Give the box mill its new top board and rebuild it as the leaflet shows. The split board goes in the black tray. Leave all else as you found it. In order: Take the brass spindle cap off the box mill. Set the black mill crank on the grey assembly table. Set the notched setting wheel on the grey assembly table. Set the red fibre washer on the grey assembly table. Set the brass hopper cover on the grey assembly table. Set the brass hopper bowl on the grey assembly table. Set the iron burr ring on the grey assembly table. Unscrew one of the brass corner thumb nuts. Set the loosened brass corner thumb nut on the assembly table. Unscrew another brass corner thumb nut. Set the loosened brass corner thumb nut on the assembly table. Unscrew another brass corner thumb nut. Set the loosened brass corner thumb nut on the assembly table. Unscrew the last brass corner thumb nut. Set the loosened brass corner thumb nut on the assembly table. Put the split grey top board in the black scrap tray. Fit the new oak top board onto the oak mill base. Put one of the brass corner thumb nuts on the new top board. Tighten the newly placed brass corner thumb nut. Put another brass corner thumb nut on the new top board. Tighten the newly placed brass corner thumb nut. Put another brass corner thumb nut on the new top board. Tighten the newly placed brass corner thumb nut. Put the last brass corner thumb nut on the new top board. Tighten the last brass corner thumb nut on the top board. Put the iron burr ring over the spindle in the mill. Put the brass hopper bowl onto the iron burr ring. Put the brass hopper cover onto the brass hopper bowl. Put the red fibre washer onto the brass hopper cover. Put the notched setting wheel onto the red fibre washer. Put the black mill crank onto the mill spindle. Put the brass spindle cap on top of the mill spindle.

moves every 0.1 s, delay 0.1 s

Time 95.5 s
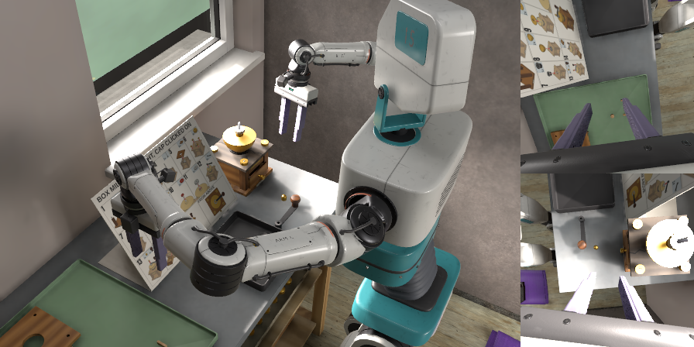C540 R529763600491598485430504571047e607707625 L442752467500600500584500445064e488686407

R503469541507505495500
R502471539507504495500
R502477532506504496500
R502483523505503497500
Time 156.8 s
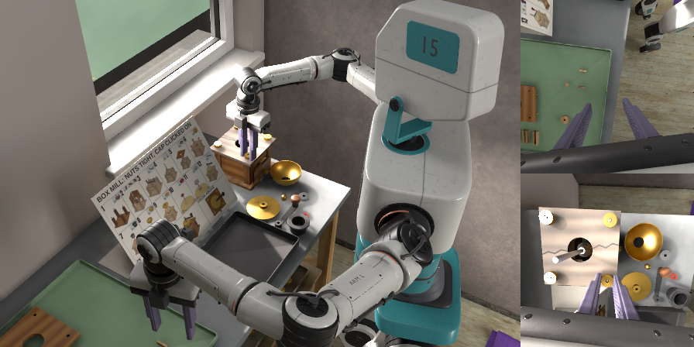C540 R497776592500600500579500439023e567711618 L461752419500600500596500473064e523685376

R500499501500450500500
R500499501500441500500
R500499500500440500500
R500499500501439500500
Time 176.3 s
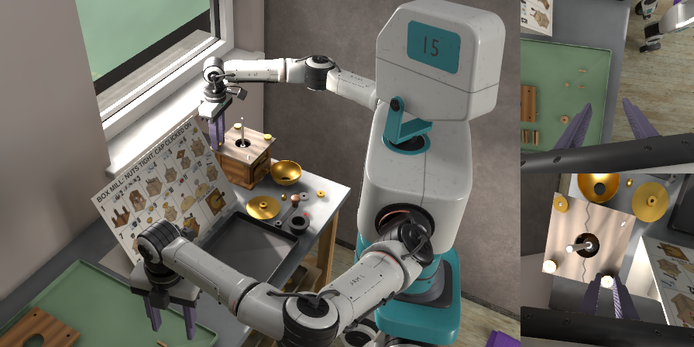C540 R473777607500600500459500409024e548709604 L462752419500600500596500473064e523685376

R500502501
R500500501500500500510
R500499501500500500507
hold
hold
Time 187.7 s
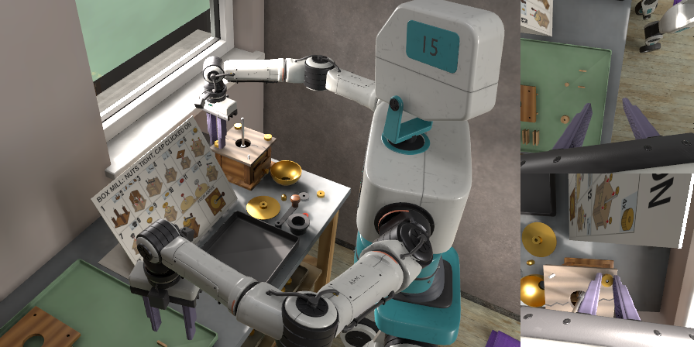C540 R473776607500600500419500559023e548709604 L461752420500600500596500473064e523685376

R501500501500440500500
R500500501500440500500
R500500501500440500500
R500500501500440500500
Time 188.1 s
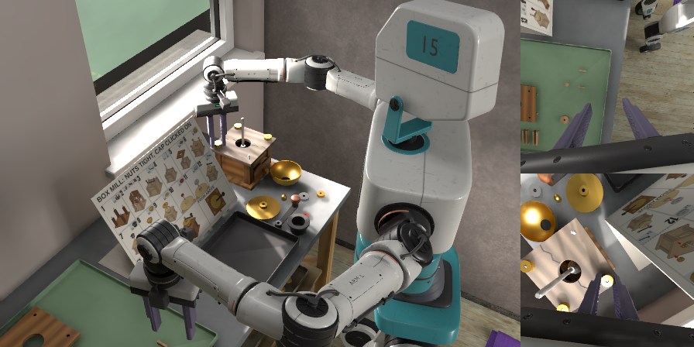C540 R473776607500600500407500463023e548709604 L461752419500600500596500473064e523685376

R500500501500444501510
R500500501500465501508
R500500500500487500500
hold
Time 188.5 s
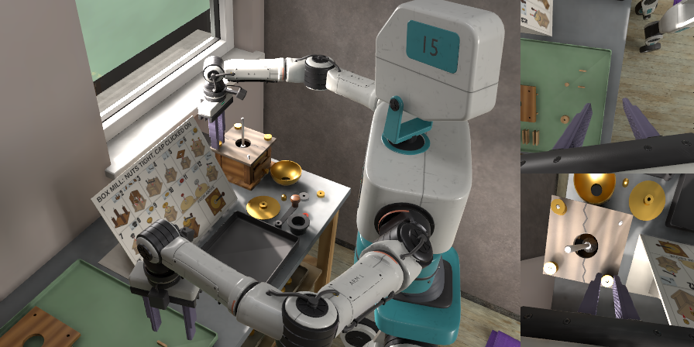C540 R473776607500600500457500410023e548709604 L461752419500600500596500473064e523685376

hold
hold
hold
hold
R500500500500525500500
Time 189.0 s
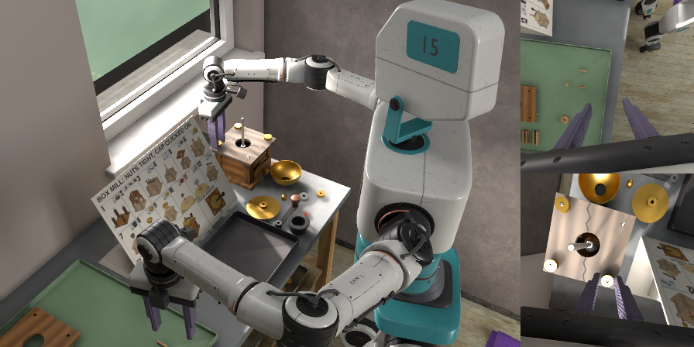C540 R473776607500600500459500409031e548709604 L461752420500600500596500473064e523685376

R500500500500550500500
R500500500500559500500
R500500500500560500500
R500500500500560500500
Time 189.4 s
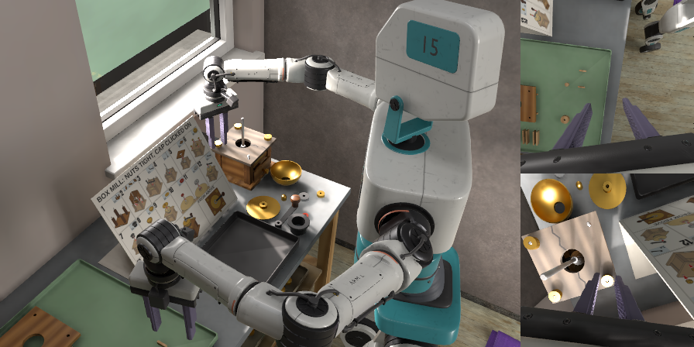C540 R473776607500600500410500456031e548709604 L461752420500600500596500473064e523685376

R500500500500560500500
R500500500500560500500
R500500500500560500500e499498500
R500500500500560500500
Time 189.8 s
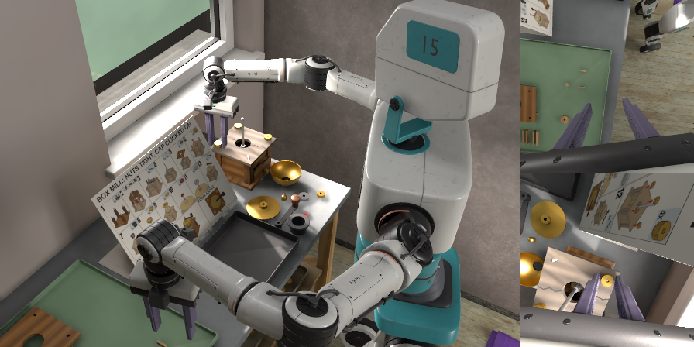C540 R473776607500600500406500533031e548710604 L461752420500600500596500473064e523685376

R500499500500560500500
R500500500500560500500
R500500500500560500500
R500500500500560500500
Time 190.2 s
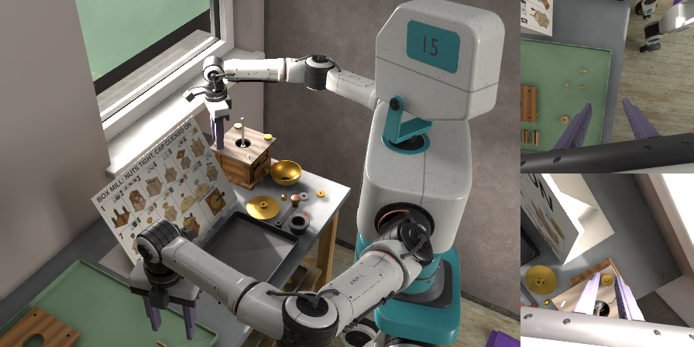C540 R473776607500600500478500598031e548709604 L461752420500600500596500473064e523685376

R500500500500560500500
R500500500500560500500
R500500500500560500500
R500500500500560500500
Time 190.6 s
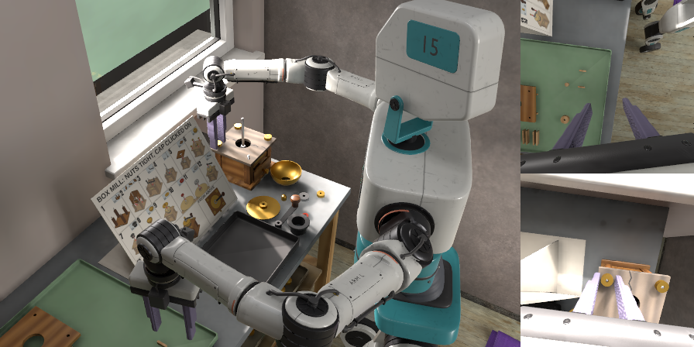C540 R473776607500600500563500578031e548710604 L461752420500600500596500473064e523685376

R500500500500560500500
R500500500500560500500
R500500500500560500500
R500500500500560500500
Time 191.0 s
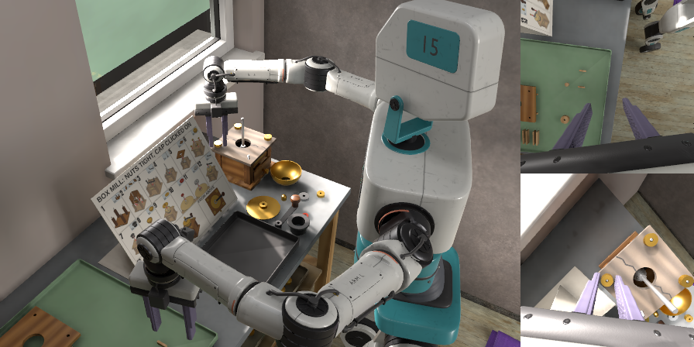C540 R473776607500600500600500499031e548710604 L461752420500600500596500473064e523685376

R500500500500560500500e501496501
R500500500500560500500
R500499500500556500469
R500500500499535500500
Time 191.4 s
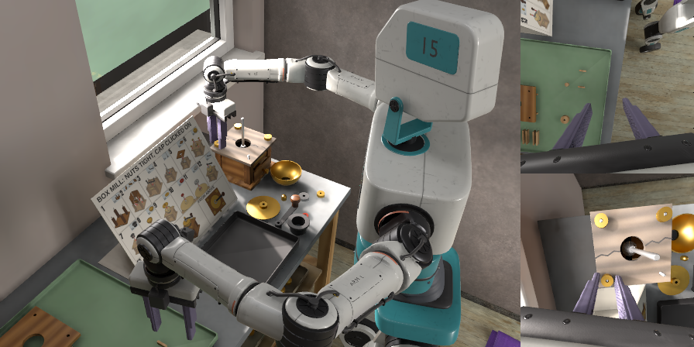C540 R473776607500600500562500422031e548709604 L461752420500600500596500473064e523686377

R500501500499513500500
R500500500500502500500
R500500500
hold
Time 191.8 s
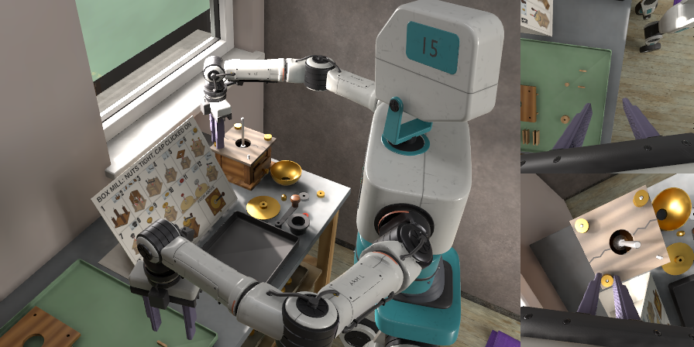C540 R473776607500600500544500410024e548710604 L461752420500600500596500473064e523686377

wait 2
R500500500500475500500
R500500500500450500500
R500500500500441500500
R500500500500440500500
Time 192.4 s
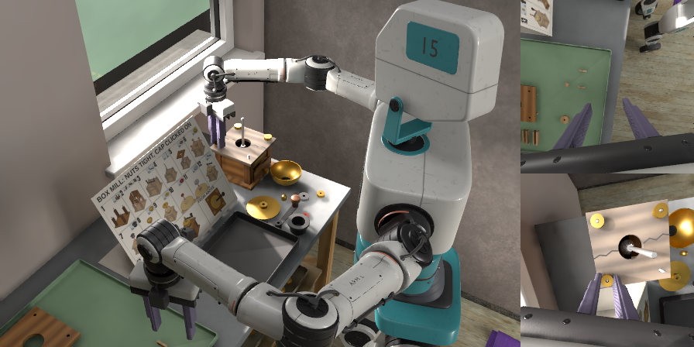C540 R473776607500600500574500432024e548710604 L461752420500600500596500473064e523686377

R500500500500440501500
R500500500500440501500
R500500500500440500500
R501500500500440501500
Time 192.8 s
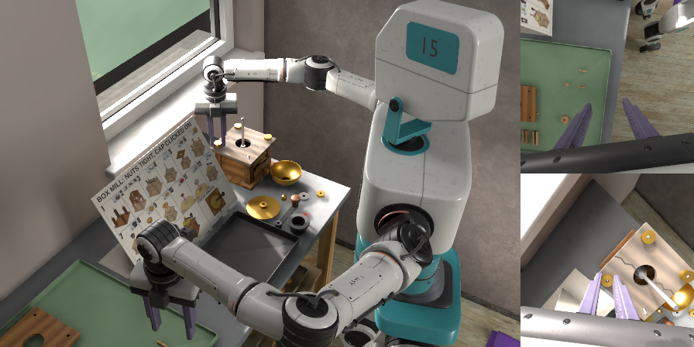C540 R473776607500600500599500515024e547709604 L461752420500600500596500473064e523686377

R501500500500440501500
R501500500500440500500
R501500500500440500500
R501500500500440500500
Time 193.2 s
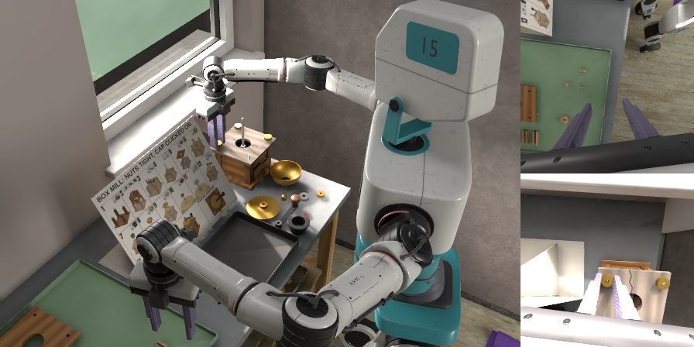C540 R473776607500600500550500587024e548709604 L461752420500600500596500473064e523686377

R501500500500440500500
R501500500500440500500
R501500500500440500500
R501499500500440500500
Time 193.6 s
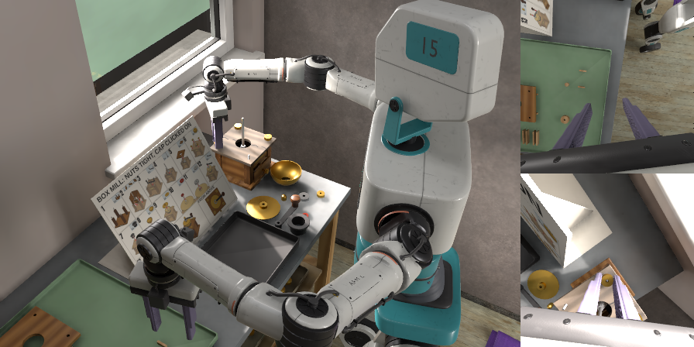C540 R473776607500600500463500593024e548709604 L461752420500600500596500473064e523686377

R501499500500440500500
R501499501500440500500
R500499501500440500500
R500499501500440500500
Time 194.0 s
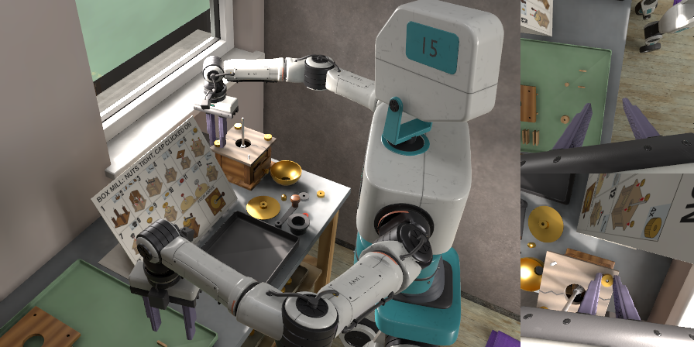C540 R473776607500600500408500540024e548709604 L461752420500600500596500473064e523686377

R500499501500440500500
R500499501500440501500
R500499501500440501500
R500499500500444500510
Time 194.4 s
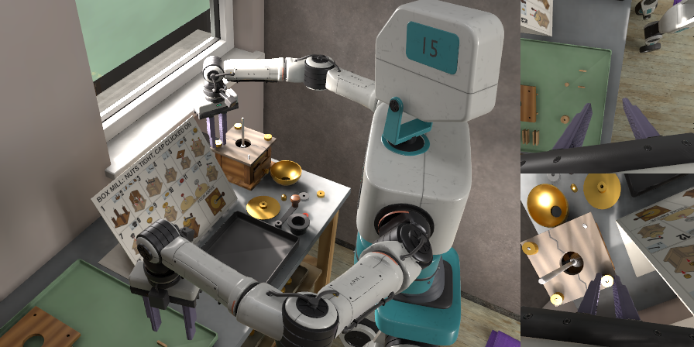C540 R473776607500600500418500443024e548709604 L461752420500600500596500473064e523686377

R500499500500465500507
R500499500500487500500
hold
hold
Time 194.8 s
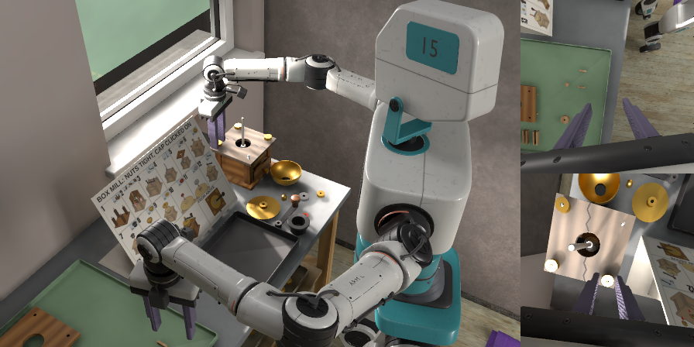C540 R473776607500600500459500409034e548709604 L461752420500600500596500473064e523686377

hold
hold
hold
R500501500500525500500
R500501500500550500500
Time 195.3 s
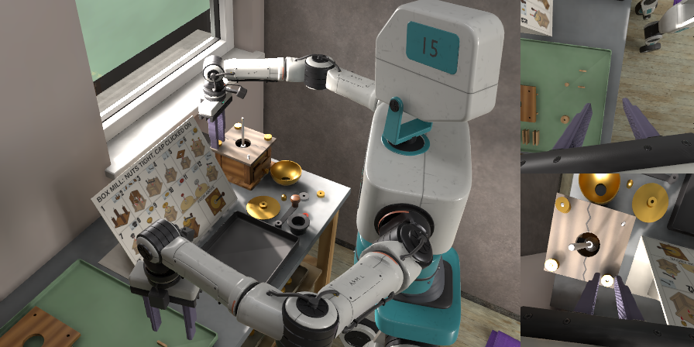C540 R473776607500600500455500411031e548709604 L461752420500600500596500473064e523686377

R500500500500559500500
R500500500500560500500
R500500500500560500500
R500500500500560500500
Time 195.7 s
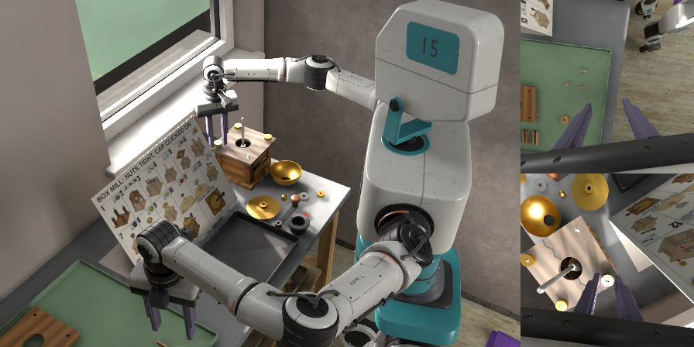C540 R473776607500600500402500478031e548709604 L461752420500600500596500473064e523686377

R500500500500560500500
R500500500500560500500
R500500500500560500500
R501501500500560500500
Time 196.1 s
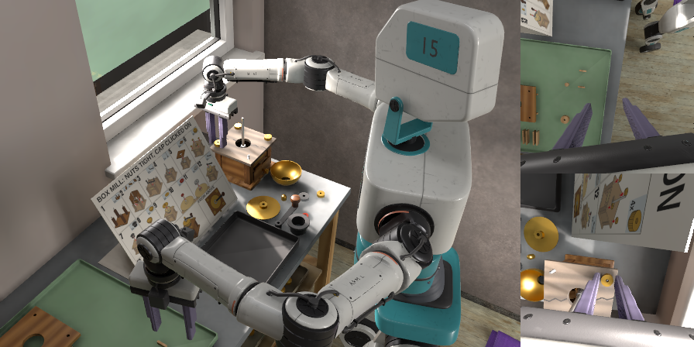C540 R473776607500600500422500563031e547709604 L461752420500600500596500473064e523686377

R501501500500560500500e503496502
R500500500500560500500
R499499500500560500500
R500500500500560500500
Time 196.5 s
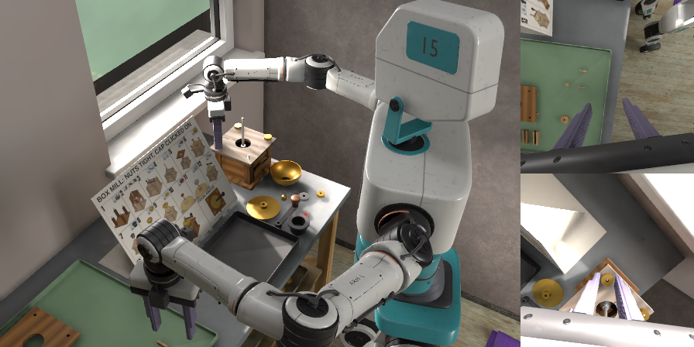C540 R473776607500600500500500600031e548708604 L461752420500600500596500473064e523686377

R500500500500560500500
R500500500500560500500
R500500500500560500500
R500500500500560500500
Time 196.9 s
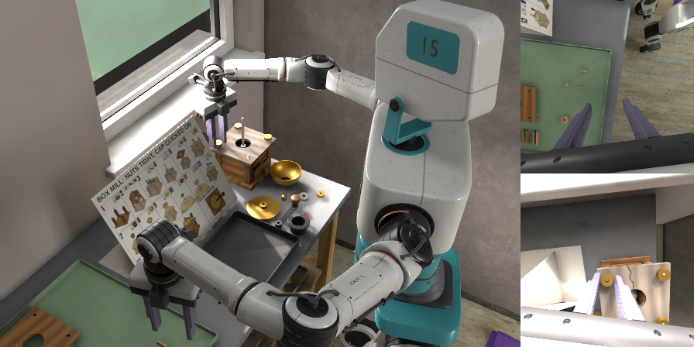C540 R473776607500600500579500562031e548709604 L461752420500600500596500473064e523686377

R500500500500560500500
R500500500500560500500
R500500500500560500500
R500501500500560499500
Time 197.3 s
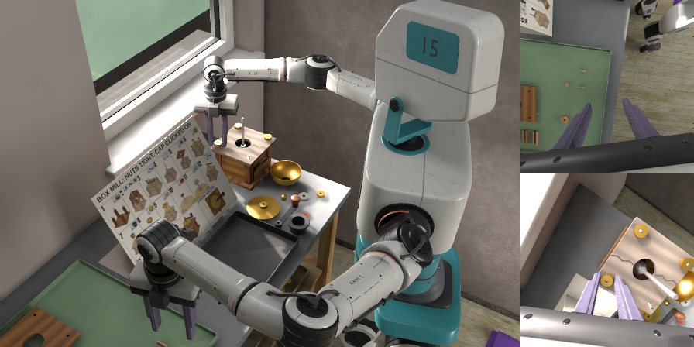C540 R473776607500600500597500477031e548709604 L461752420500600500596500473064e523686376

R500501500500560499500
R500500499500556500469
R500500500500535500500
R500500500500513500500
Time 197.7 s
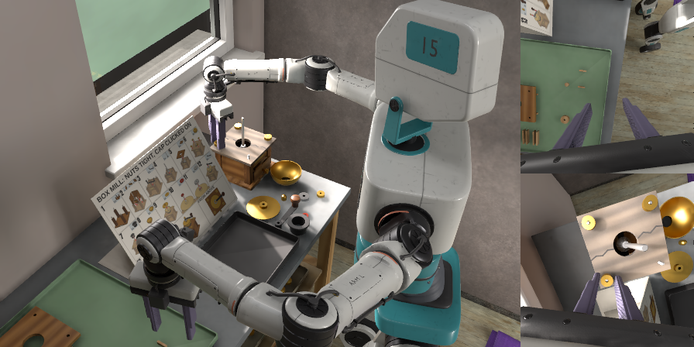C540 R473776607500600500549500413029e548710604 L461752420500600500596500473064e523686376

hold
hold
hold
R500500500500474500500
R500500500500449500500
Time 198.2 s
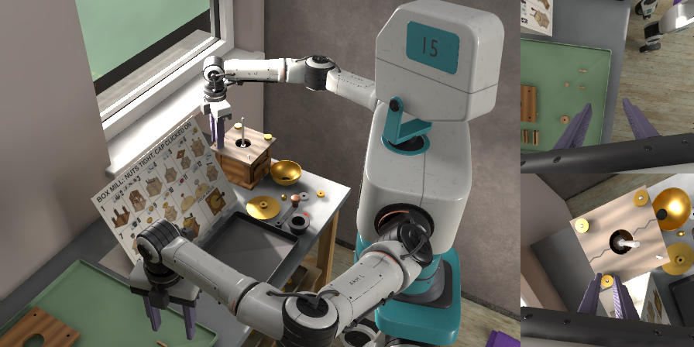C540 R473776607500600500544500410023e548710604 L461752420500600500596500473064e523686377

R500500500500441500500
R500500500500441500500
R500500500500440500500
R500500500500440500500
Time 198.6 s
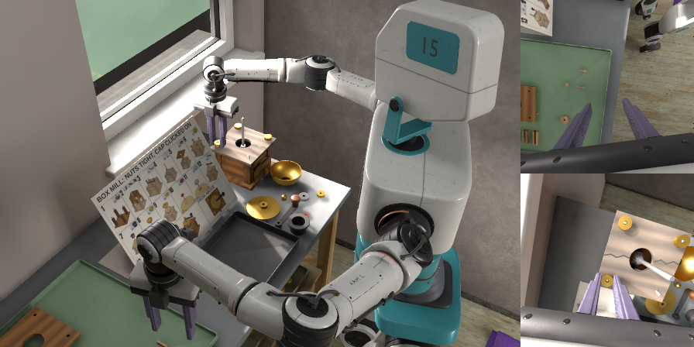C540 R473776607500600500596500470023e548709604 L461752420500600500596500473064e523686376

R500500500500440500500
R500500500500440500500
R500500500500440500500
R500500500500440500500
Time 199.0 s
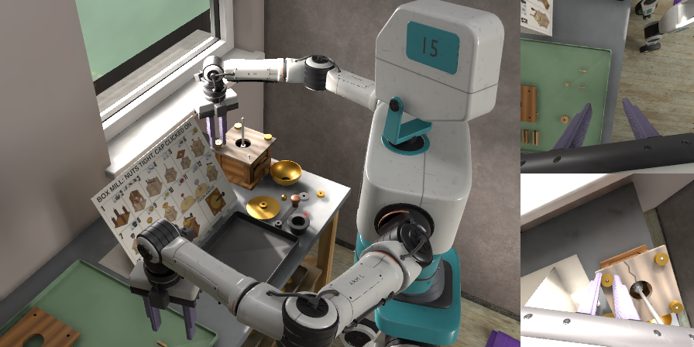C540 R473776607500600500583500556023e547709604 L461752420500600500596500473064e523686376

R500500500500440500500
R500500500500440500500
R500500500500440501500
R500500500500440501500
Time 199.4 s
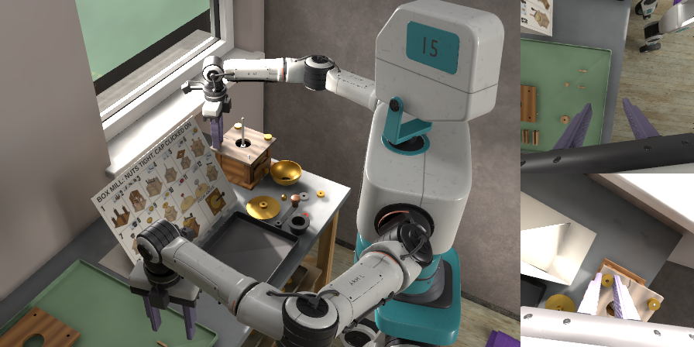C540 R473776607500600500507500600023e547709604 L461752420500600500596500473064e523686376

R500500500500440500500
R500500500500439500500
R500500500500439500500
R500500500500440500500
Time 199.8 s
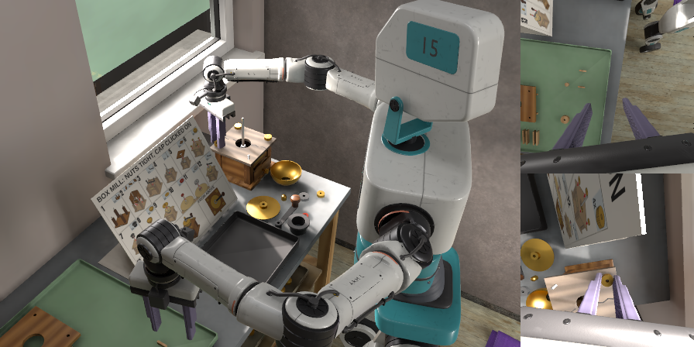C540 R473776607500600500426500568023e548709604 L461752420500600500596500473064e523686377

R500500500500440500500
R500500500500440500500
R500500500500440500500
R500500500500440501500
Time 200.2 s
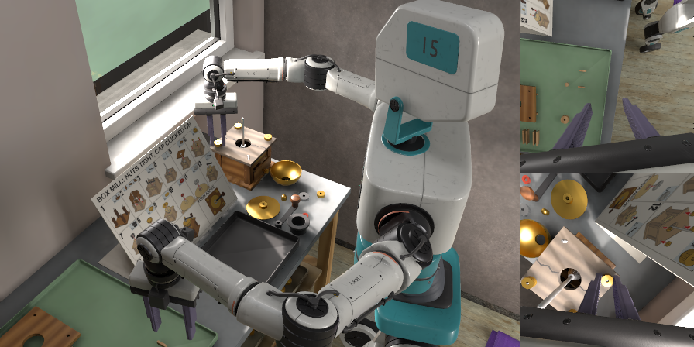C540 R473776607500600500401500484023e548709604 L461752420500600500596500473064e523686376

R500500500500440501500
R500500500500444500500
R500500500500465500500
hold
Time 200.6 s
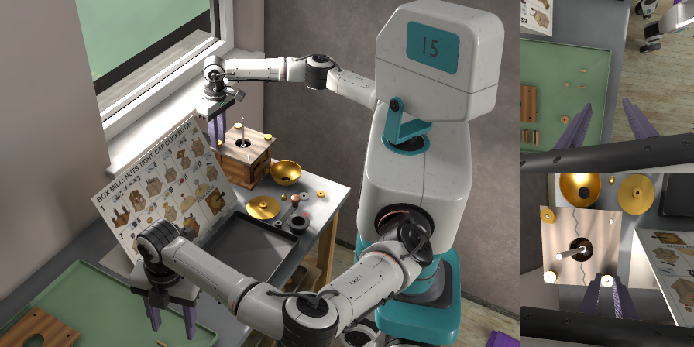C540 R473776607500600500449499414023e548709604 L461752420500600500596500473064e523686377

R500500500500498500500
hold
hold
R500495500
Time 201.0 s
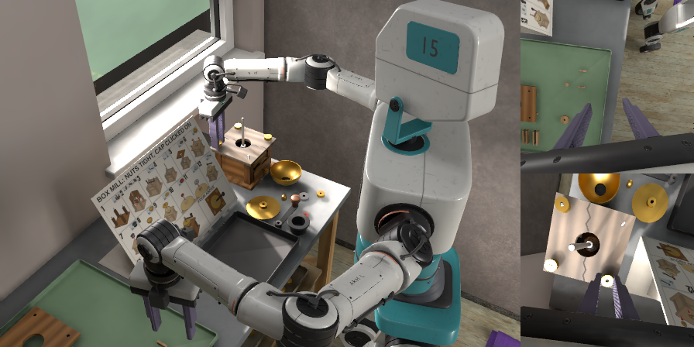C540 R473776607500600499459499409023e548709604 L461752420500600500596500473064e523686377

R500491500
R500489500
R500491500
R500494500
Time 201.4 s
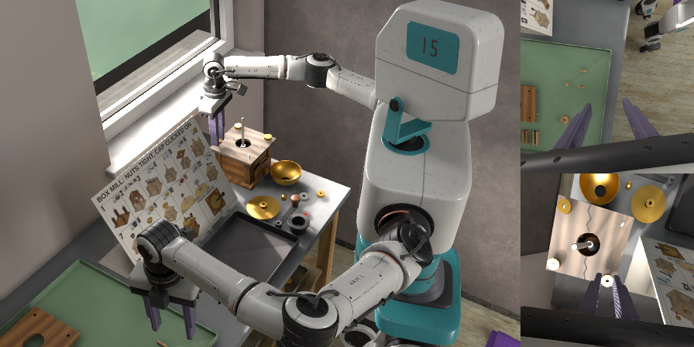C540 R473773607500600500459499409023e548707604 L461752420500600500596500473064e523686377

hold
hold
hold
R505485498501511500500
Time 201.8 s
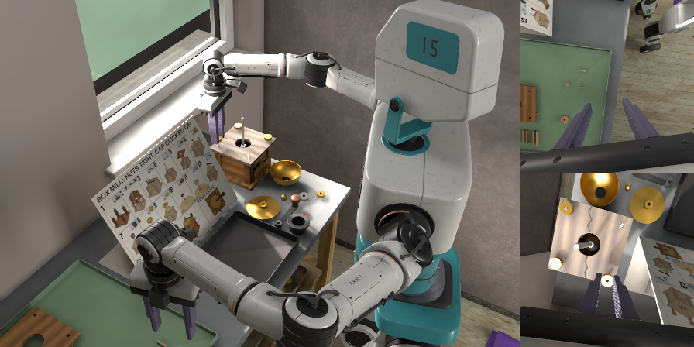C540 R473771607500600499459499409023e548707604 L461752420500600500596500473064e523686377

R512471493500523500500
R526474485500531500500
R539488478500534499500
R545503475499532499500e534501525
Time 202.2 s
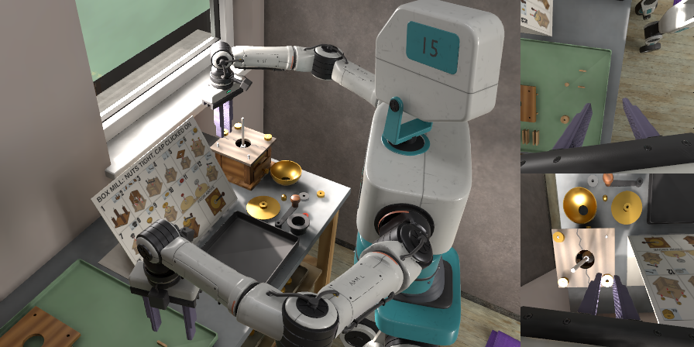C540 R480762602499600501430500429023e553704609 L461752419500600500596500473064e523686377

R546512474498529499500
R546517474499527499500
R546519474499526499500
R545519474499525499500
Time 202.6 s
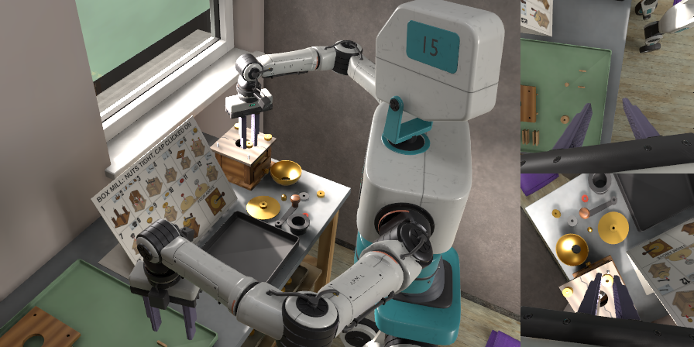C540 R497766593499600501408500460023e568705619 L461752420500600500596500473064e523685377

R545519474499525499500
R545519474499525499500
R545519474499525499500
R545519474499526499500
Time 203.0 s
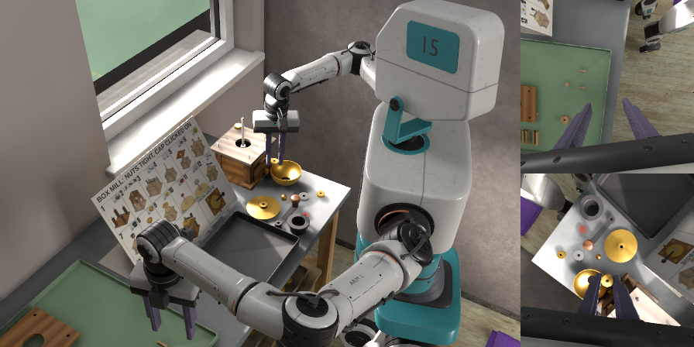C540 R519775580499600501400499502023e579708623 L461752420500600500596500473064e523685376

R544519474499526500500e516503503
R543521475499526500500
R541525476499527499500
R536532479499529499500
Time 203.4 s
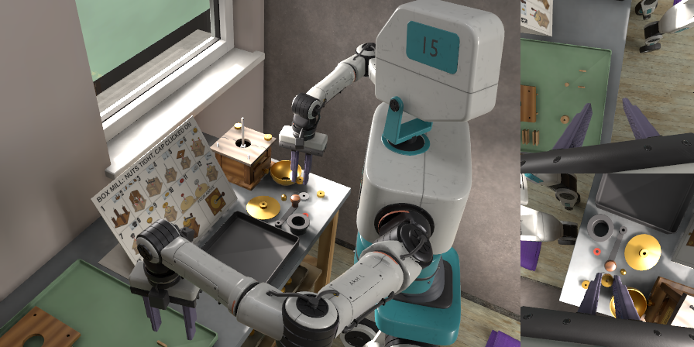C540 R538784569499600501408499540023e587711625 L461752419500600500596500473064e523686376

R529538483500530499500
R519537489500525500500
R509532494499518500500
R503523498499510500500
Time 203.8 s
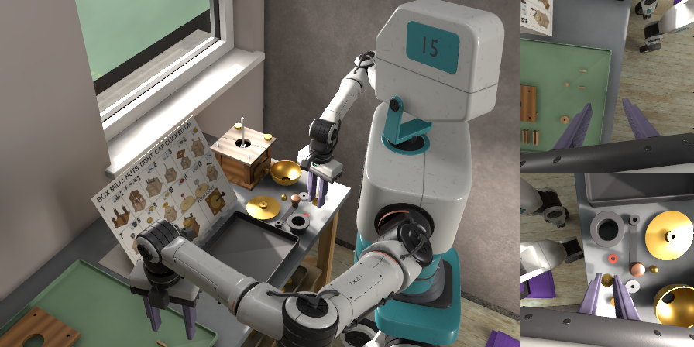C540 R549799563500600501430500572023e588717625 L461752420500600500596500473064e523685376

R501516500500504500514
R500508500
hold
hold
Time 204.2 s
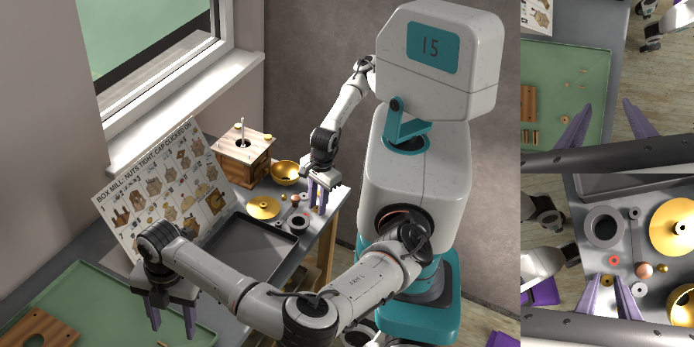C540 R549805562500600500435500576037e588720624 L461752420500600500596500473064e523685376

hold
hold
R499483502500514500500
R497466505500530500500
R494458510500541500500e510480505
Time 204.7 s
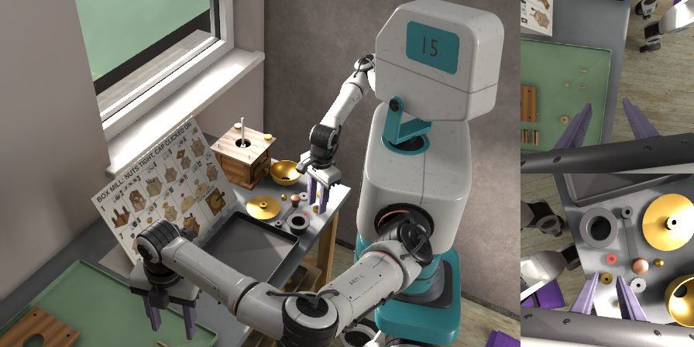C540 R549800563500600500446500584037e589720624 L461752420500600500596500473064e523686376

R490457517500548500500
R485461526500551500500
R482468534500551500500
R478476540500548499500
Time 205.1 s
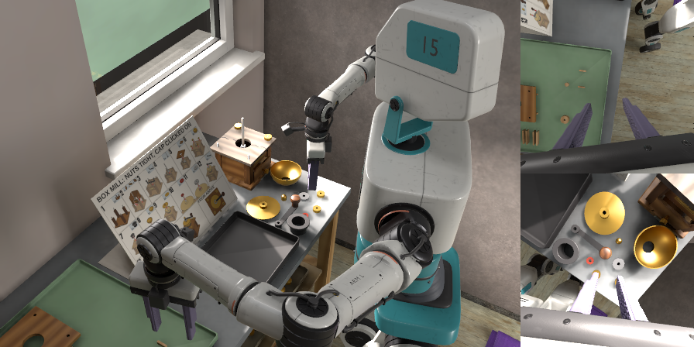C540 R544783572500600500515500599037e595712626 L461752419500600500596500473064e523685376

R475482543500545499500
R473486543500544500500
R473488543501543500500
R471488542501542500500
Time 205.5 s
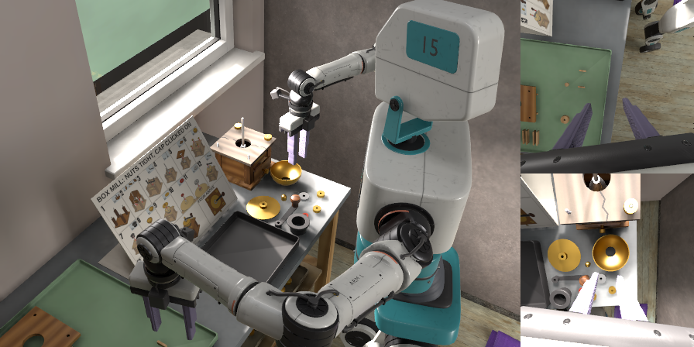C540 R533775590500600499575500567037e599709627 L461752420500600500596500473064e523685376

R468488540501543500500e484497499
R465488538501543500500e479496498
R464489536501543500500e476496497
R461489534501542501500
